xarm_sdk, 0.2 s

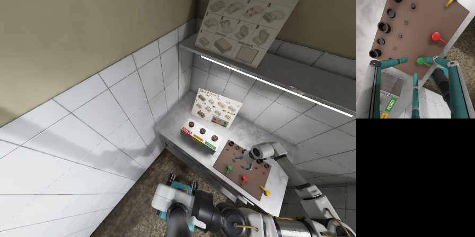R 382 -363 153, 1 0 -100, -94 35 0, 51, tips 0 -32 199, 27 16 199, -28 16 199. Base. Camera 46 10 1095, 51 17 -84, 31 -95 -1
arm.set_servo_cartesian([381.9, -363.2, 153.2, -179.7, 0.2, -110.4])
arm.set_gripper_position(249)
arm.move_thumb(0.0, -32.1, 199.2)
arm.move_index(27.5, 15.8, 199.5)
arm.move_middle(-28.0, 15.9, 199.5)
base.move(0.0, 0.0, 0.0)

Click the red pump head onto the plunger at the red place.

arm.set_servo_cartesian([346.3, -412.8, 122.4, -179.8, -0.2, -110.3])
arm.move_thumb(0.0, -32.2, 199.2)
arm.move_index(27.6, 15.8, 199.4)
arm.move_middle(-27.5, 16.4, 199.4)
base.move(-0.1, 0.1, 0.0)
